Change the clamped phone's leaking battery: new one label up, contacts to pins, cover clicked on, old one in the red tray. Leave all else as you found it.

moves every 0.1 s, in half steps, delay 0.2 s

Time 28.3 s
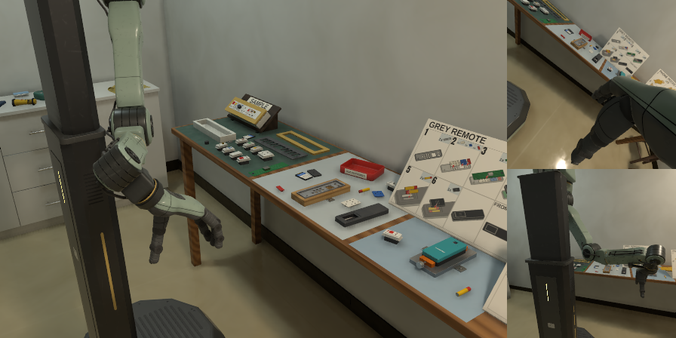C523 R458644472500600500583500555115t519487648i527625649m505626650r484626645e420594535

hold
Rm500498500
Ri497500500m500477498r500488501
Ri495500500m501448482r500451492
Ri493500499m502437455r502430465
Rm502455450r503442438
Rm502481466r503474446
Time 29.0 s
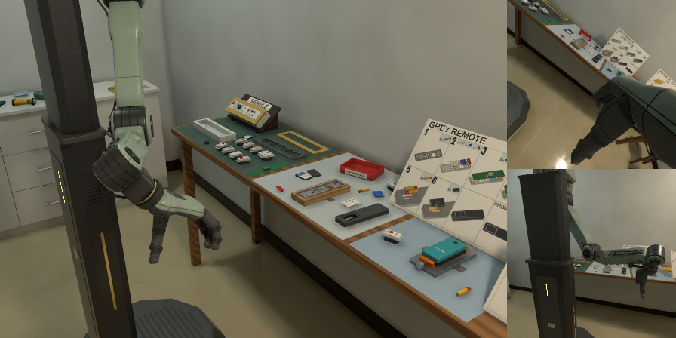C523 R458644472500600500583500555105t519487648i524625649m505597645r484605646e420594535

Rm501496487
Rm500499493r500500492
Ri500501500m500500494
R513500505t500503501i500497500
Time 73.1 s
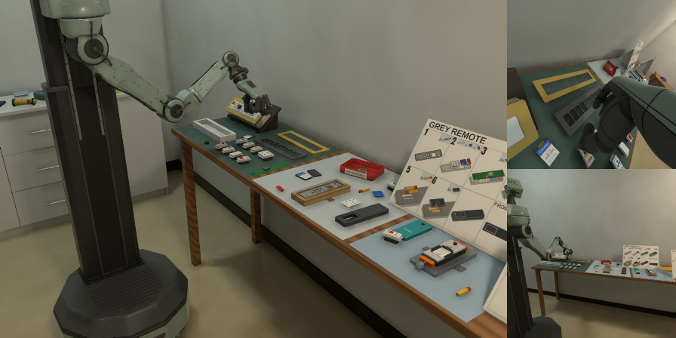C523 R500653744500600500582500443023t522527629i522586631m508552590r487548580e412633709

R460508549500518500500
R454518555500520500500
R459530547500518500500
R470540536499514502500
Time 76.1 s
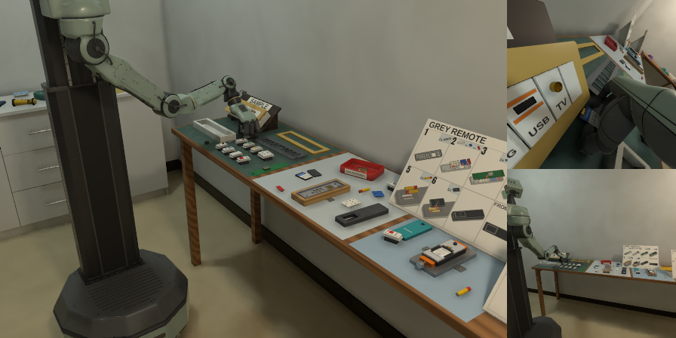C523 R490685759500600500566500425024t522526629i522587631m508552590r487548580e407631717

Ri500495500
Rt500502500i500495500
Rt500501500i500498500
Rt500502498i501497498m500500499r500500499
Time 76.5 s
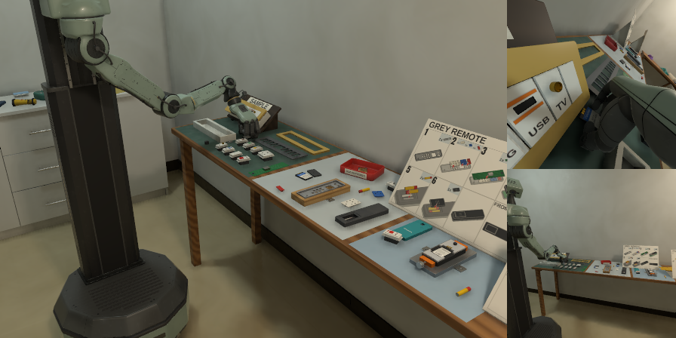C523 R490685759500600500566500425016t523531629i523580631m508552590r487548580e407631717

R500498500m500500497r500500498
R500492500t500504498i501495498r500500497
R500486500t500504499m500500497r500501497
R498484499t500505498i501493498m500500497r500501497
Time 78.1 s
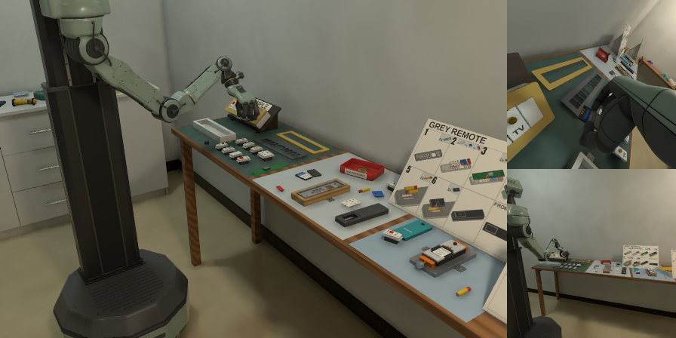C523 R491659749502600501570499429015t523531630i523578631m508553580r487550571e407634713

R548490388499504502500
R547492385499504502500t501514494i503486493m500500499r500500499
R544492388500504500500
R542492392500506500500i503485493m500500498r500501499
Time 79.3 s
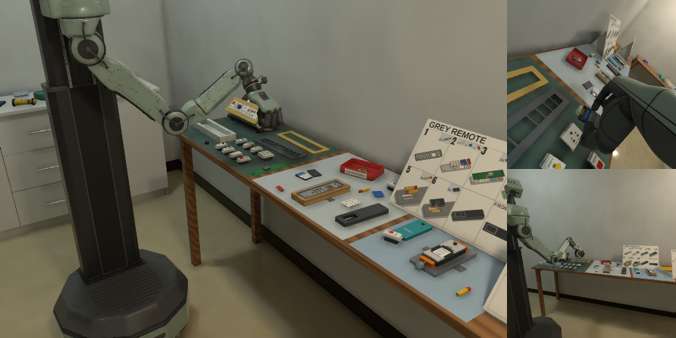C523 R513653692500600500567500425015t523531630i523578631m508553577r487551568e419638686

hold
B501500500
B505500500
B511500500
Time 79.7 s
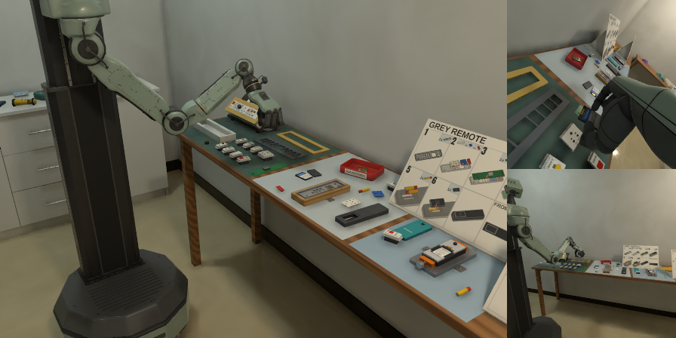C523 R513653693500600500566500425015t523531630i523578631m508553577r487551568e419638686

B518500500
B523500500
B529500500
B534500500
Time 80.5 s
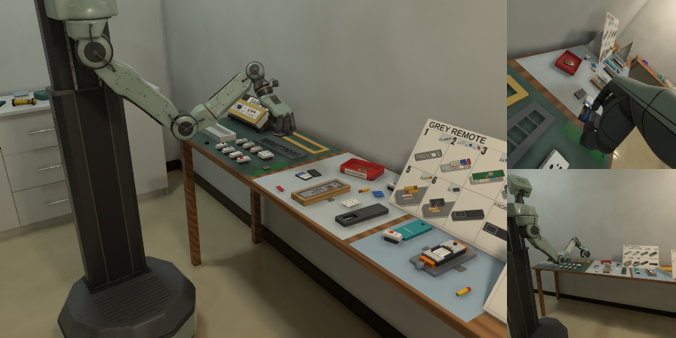C523 R525653675500600500566500425015t523531630i523578631m508553577r487551568e430638671

B555500500
B557500501
B560500501
B562500500
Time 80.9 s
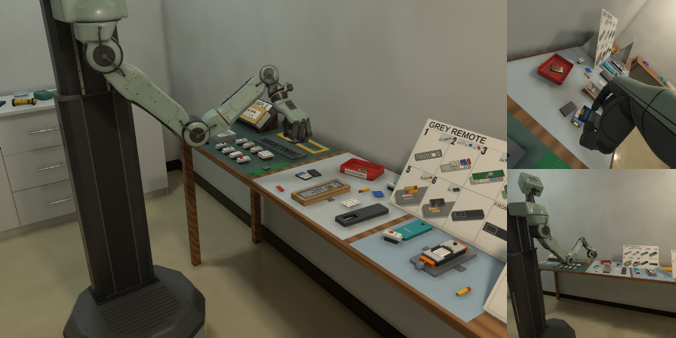C523 R538653656500600500566500425015t523531630i523578631m508553577r487551568e443638652

B564500500
B565500500
B565500500
B565500500
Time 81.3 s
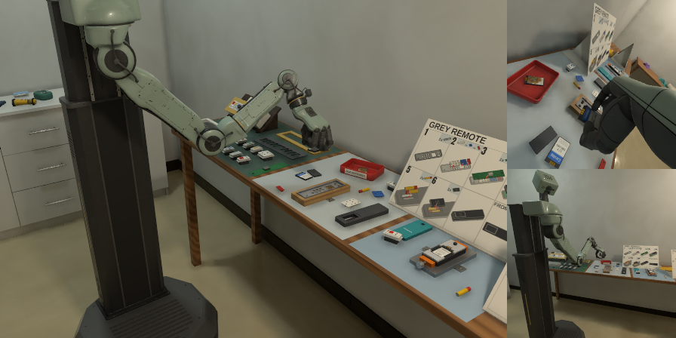C523 R554653634500600500566500425015t523531630i523578631m508553577r487551568e458638630

B564500500
B563500500
B560500500
B558500500
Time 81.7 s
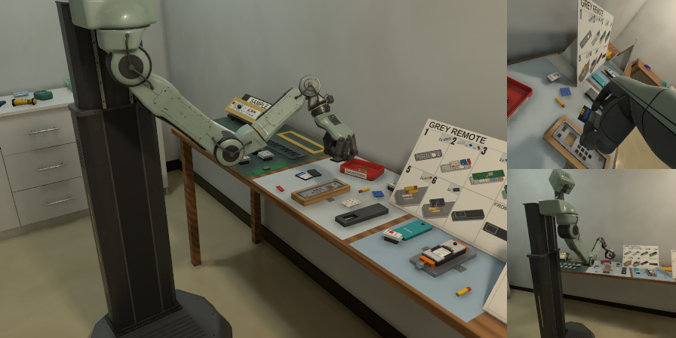C523 R570653610500600500566500425015t523531630i523578631m508553577r487551568e475638606

B555500501
B552500501
B549500500
B545500500
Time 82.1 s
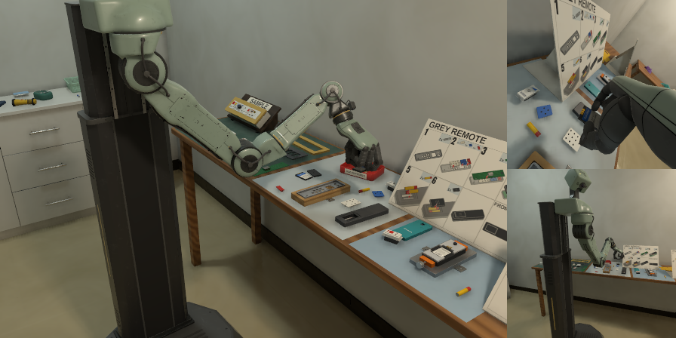C523 R584653590500600500566500425015t523531630i523578631m508553577r487551568e489638585

B540500500
B534500500
B529500500
B524500500
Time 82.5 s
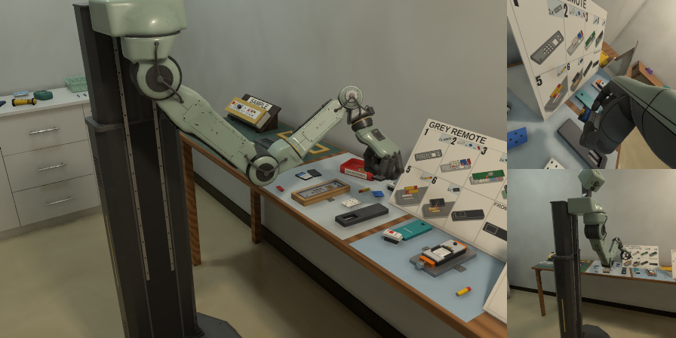C523 R595653574500600500566500425015t523531630i523578631m508553577r487551568e501638569

B518500500
B512500500
B506500500
hold
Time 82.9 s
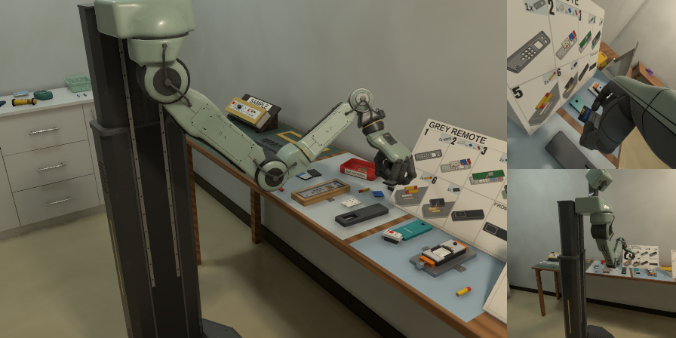C523 R601653566500600500566500425015t523531630i523578631m508553577r487551568e507638560

hold
Rt500517491m500501499r500501499
hold
hold
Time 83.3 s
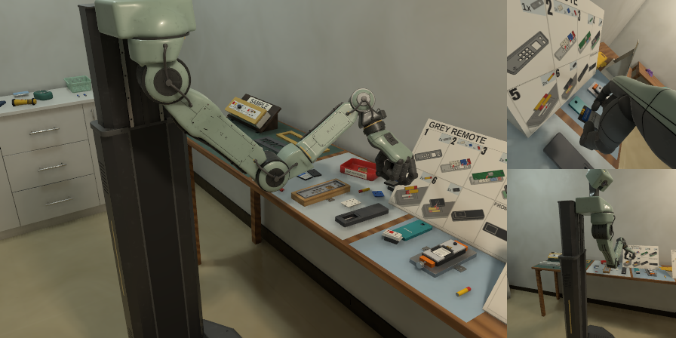C523 R601653566500600500566500425015t523531630i523578631m508553577r487551568e508638559

R505500481500502500500
R513500460500504500500
R521500439500506500500
R525498426500506500500
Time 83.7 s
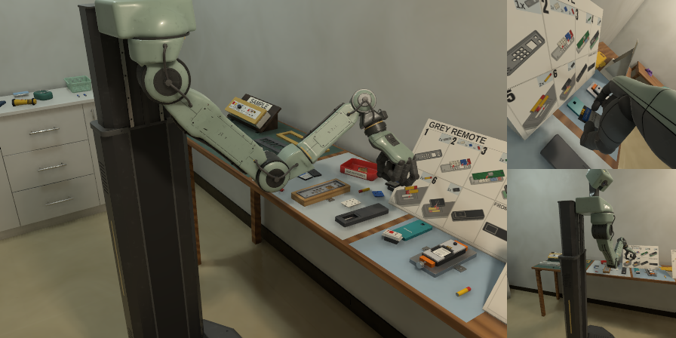C523 R602653563500600500566500425016t522532630i523579631m508554576r487552567e508638558

R530498413500508500500
R533498399500508500500
R536500392500510500500
R538500388499510497500
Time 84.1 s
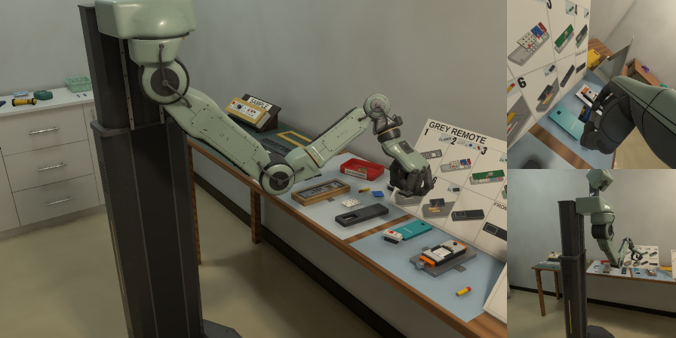C523 R608653546499600500562501421016t522532630i523579632m508554576r487552567e511637551

R538502386499510497500
R534508391500510500500
R528532414498508499500
R520558441499506497500
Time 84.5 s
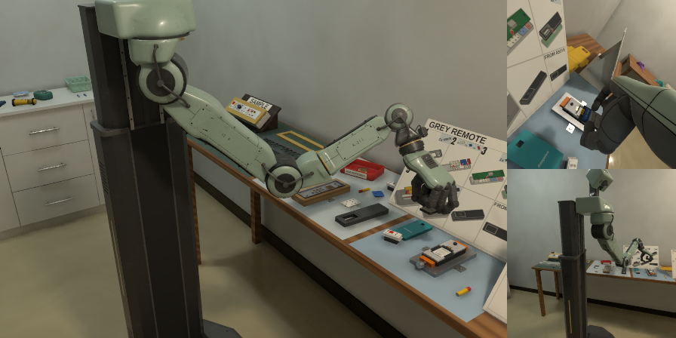C523 R616654521499600500556501417016t522532630i523579632m508554576r487552567e517633540

R510568467
R504562489
R501548498
R500530500
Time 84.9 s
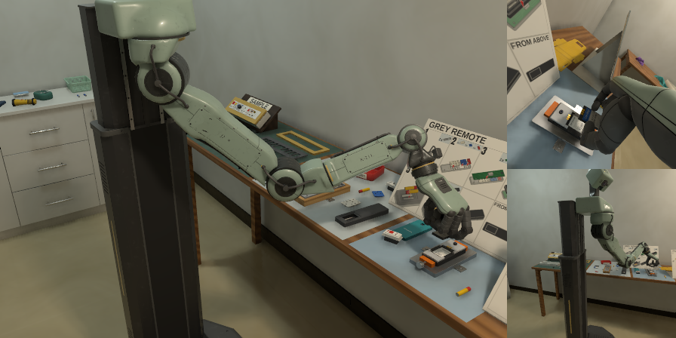C523 R619666509500600501552501415016t522532630i523579632m508554576r487552567e518633534

R499516502
R497510501
hold
R500502500
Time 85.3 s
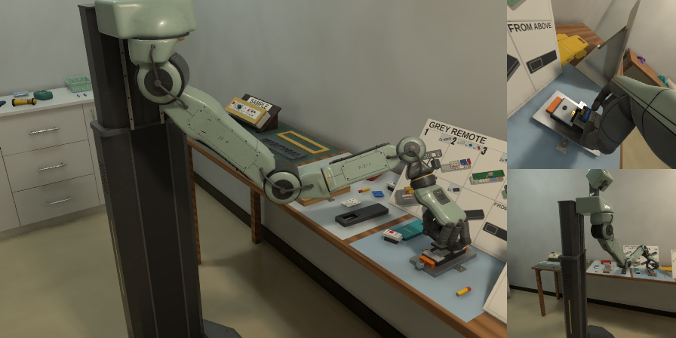C523 R619672509500600500552500415016t522532630i523579632m508554576r487552567e516635534

hold
hold
hold
R500502504504500495500
R504504508506502489500
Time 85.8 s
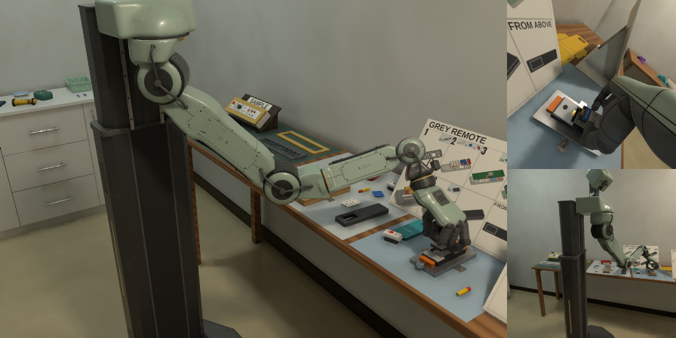C523 R619672509500600500553500415016t522532630i523579632m508554576r487552567e516635534

R502508505505502491500
R503510503505500493500
R501512503
R499512502
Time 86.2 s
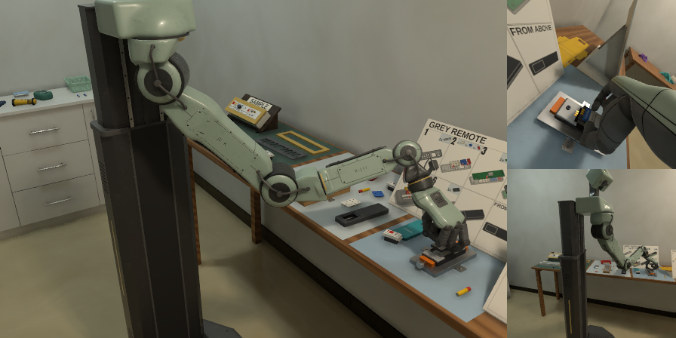C523 R620674511506600504552500415016t522532630i523579632m508554576r487552567e514637534

R500510500
R500508500
R500508500
R500508500
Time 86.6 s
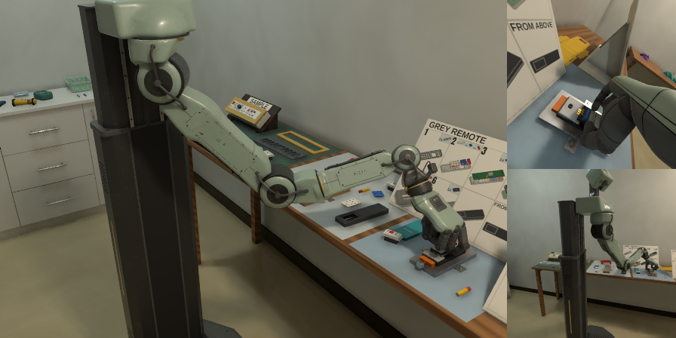C523 R620676511507600504552500415016t522532630i523579632m508554576r487552567e513638533

R497506501
R497506501
R499506497
R501508496t501516493
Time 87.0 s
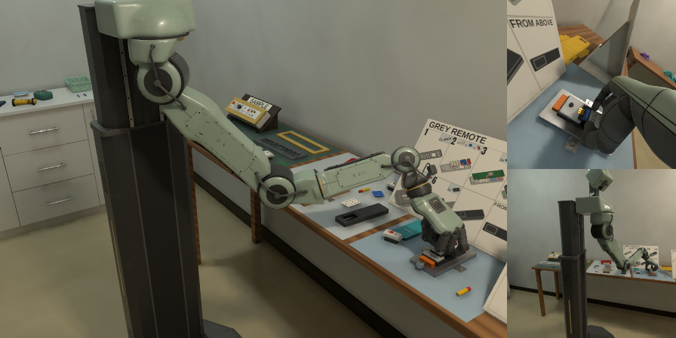C523 R620677511507600504552500415016t522532629i523579632m508554576r487552567e512638533

R501510498
R499512502
R499514502
R500516500
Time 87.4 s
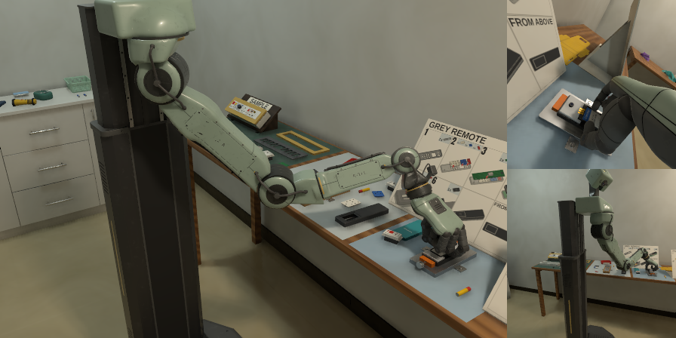C523 R620678511507600504552500415016t522532629i523579632m508554576r487552567e512638533

R500520500
R500522500
hold
R500518500
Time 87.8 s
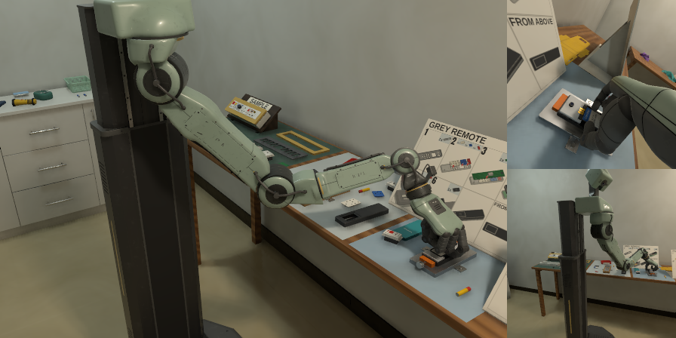C523 R620678511508600504552499415016t522532629i523579631m508554576r487552567e512638533

R500512500
R500506500
hold
hold
R500500500500500500500
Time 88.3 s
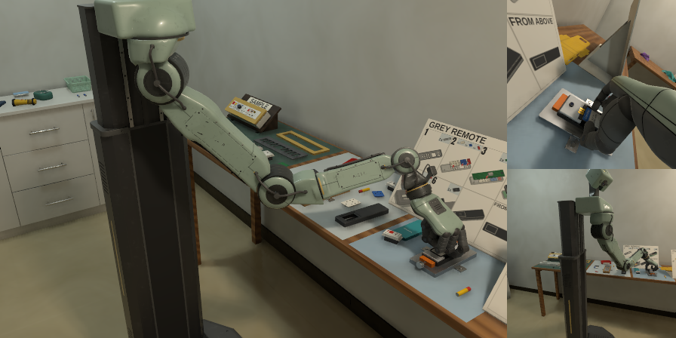C523 R620678511507600504552500415016t522532629i523579631m508554576r487552567e512638533

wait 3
R500502500t501510496i502489495
R500504500t500502499i500498499
Rt500499500i500501500
hold
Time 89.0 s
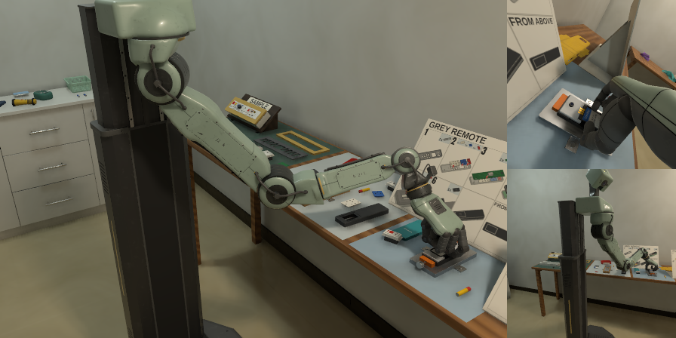C523 R620678511507600504552500415016t522532629i523579631m508554576r487552567e512638533

R500504500t500498500i500501500
Rt500498500i500502500
Rt500495500i499505500
Rt500495500i499508500m500499506r500498505
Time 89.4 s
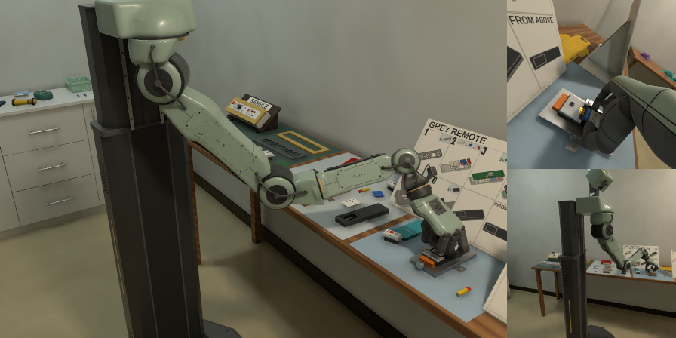C523 R620678511507600504552500415018t522530629i523580631m508554576r487552567e512638533

Rt500497499i499508499m500499507r500499506
Rt500500499m500500507r500499506
R500498500499500504500t500501500i500501500m500500507r500499506
R501492503494500511500i500498500m500499506r500498505
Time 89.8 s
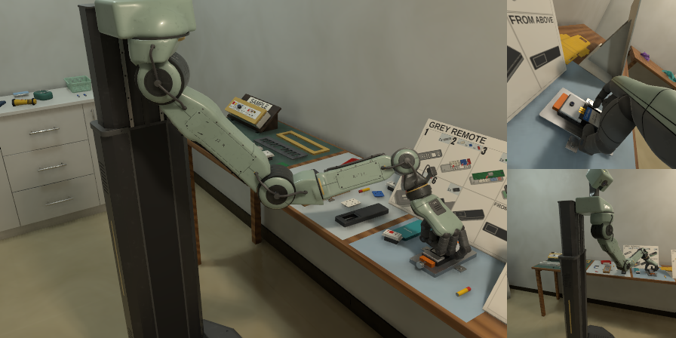C523 R620678511507600504552500415026t522525629i522588630m508553582r487551573e512638533

R503486503491498514500i500497500m500499505r500498504
R502482501
R497480501r500500502
R486484508r500500501
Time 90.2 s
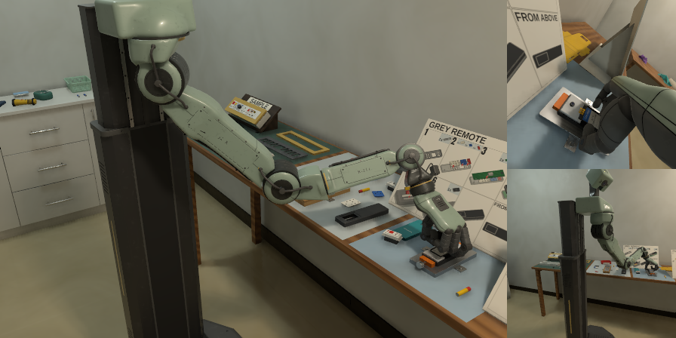C523 R621676511500600500553500415024t522526629i522587630m508552589r487548579e515635534

R477492515
R474500518
R479508516
R488514508
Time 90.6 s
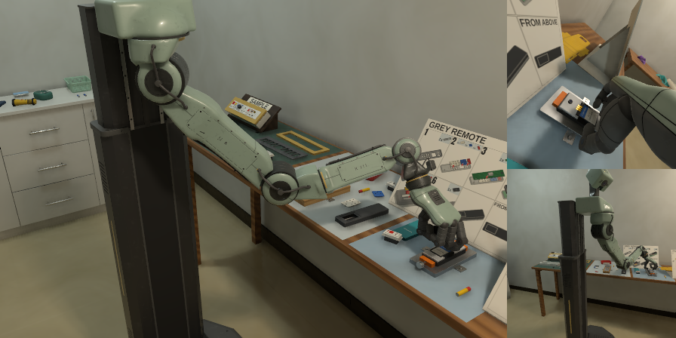C523 R617674513500600500553500415024t522527629i522586630m508552589r487548580e514636535

R496516500
R499514497
R500512494
R504508489
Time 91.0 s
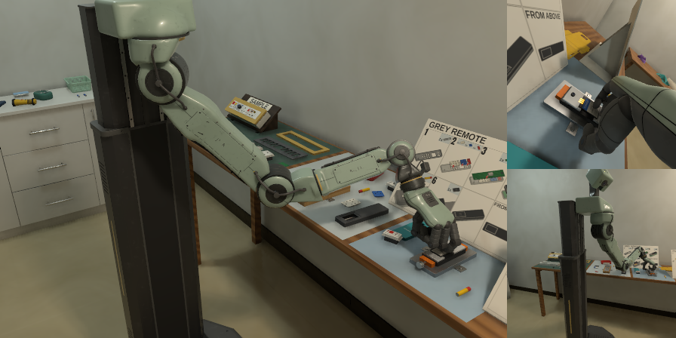C523 R615677515500600500553500415024t522527629i522586630m508552589r487548580e511639536

R505512487
R504514489
R500518494i499503503
R497520497i499505504
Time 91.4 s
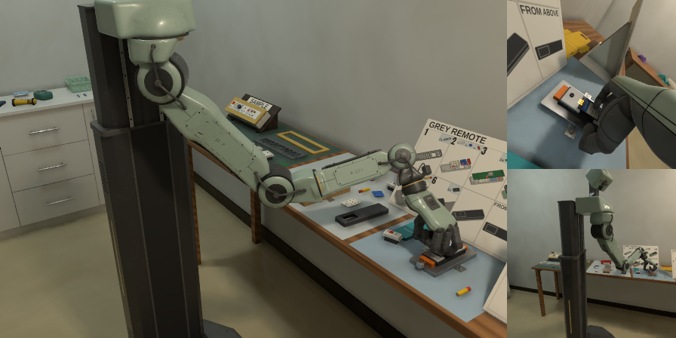C523 R616678513501600500553499415022t522527629i523582628m508552589r487548580e512639536

R493526502i498507505
R492530504i498508505
R490532503i498509506
hold
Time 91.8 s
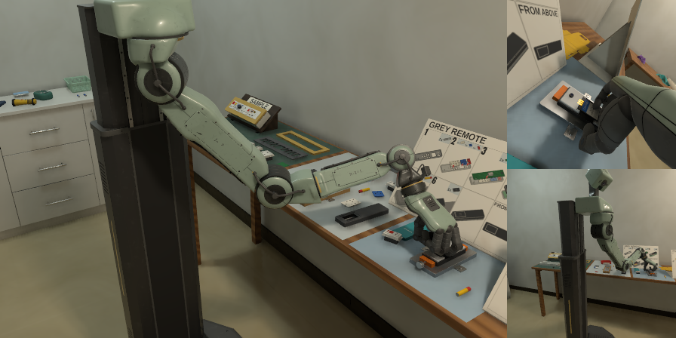C523 R616678513502600499553498415022t522527629i523582627m508552589r487548580e511639535

Ri498509507
hold
Ri497510508
R494530500t500497500i497513508
R494526500t499494504i495519511
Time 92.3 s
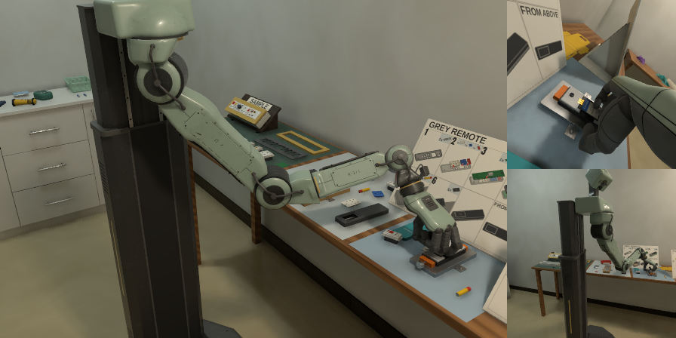C523 R616678513503600499553497415023t522527629i523584627m508552589r487548580e510640536

R494520498t497492509i494524515
R495514496
R495512492t497497504
R496510492t498499501
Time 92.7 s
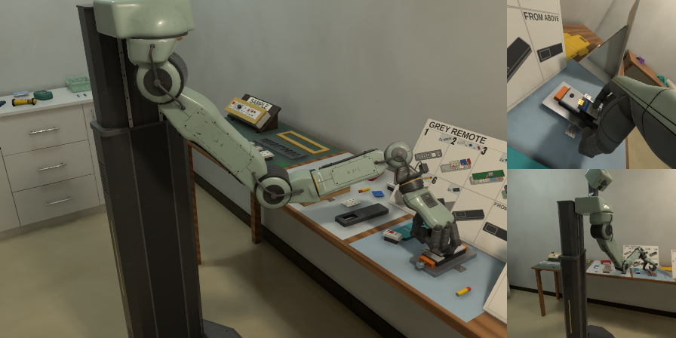C523 R615676514503600498553497415032t520519636i521588636m508552589r487548580e510640536

R498500493i498511501
R501468498t501499500i500497498
R496450505t502499500i501490497
R496442511i502490497
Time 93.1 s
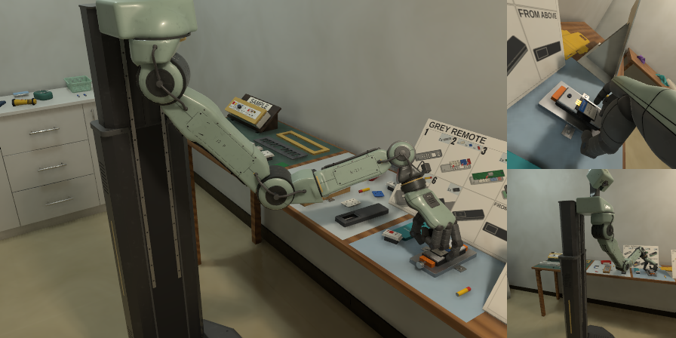C523 R615675512500600499553499415043t518518638i518607643m508552589r487548580e511639536

R497442526t501500500i501493498
R491452552
R485468575
R481484585499500502500i500499500
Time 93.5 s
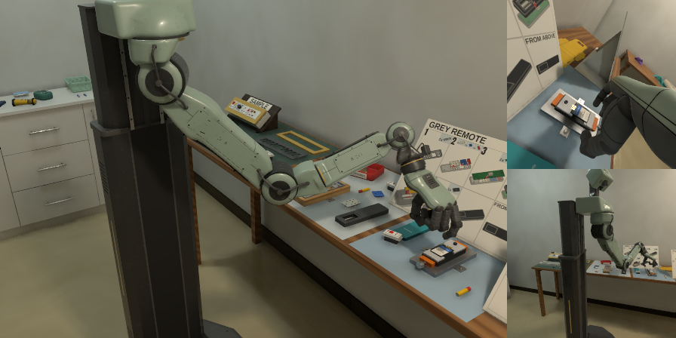C523 R614662517500600500553500415038t520517638i520596639m508552589r487548580e514637537

R483496581
R487502570
R490502554
R490500537
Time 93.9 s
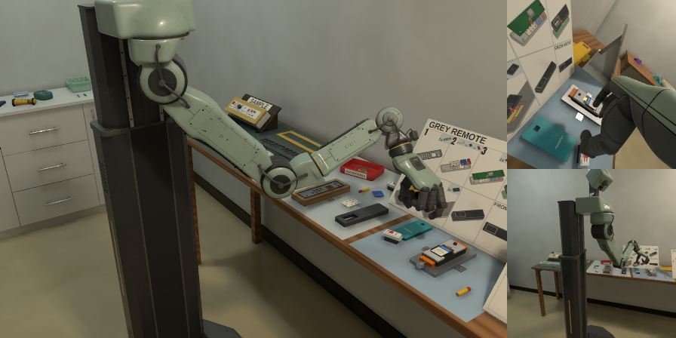C523 R611659535500600499553499415038t520517638i520595639m508552589r487548580e513637545

R494500521
R498500512
R500500506
hold
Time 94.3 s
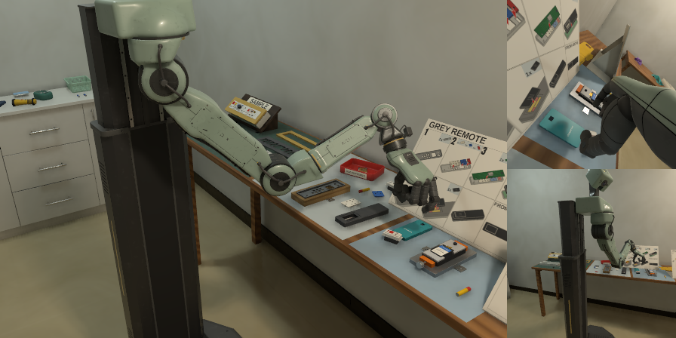C523 R609659542500600499553500415038t520517638i520595639m508552589r487548580e512637549

R499500502
hold
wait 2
R503516503t500501499i500499499
R505534508
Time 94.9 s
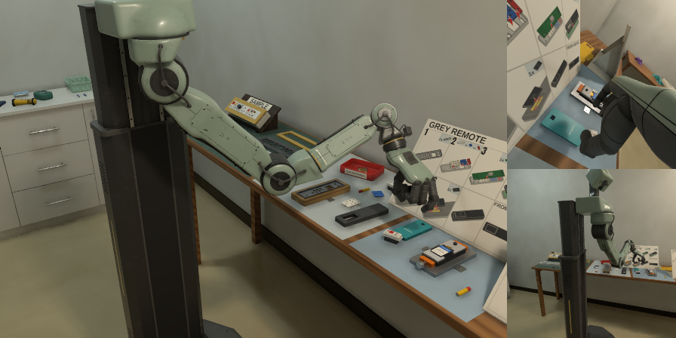C523 R609659543500600500553500415038t520517638i520595639m508552589r487548580e512636550

R507548511500502500500
R508554514
R508554514
R507552511501500498500
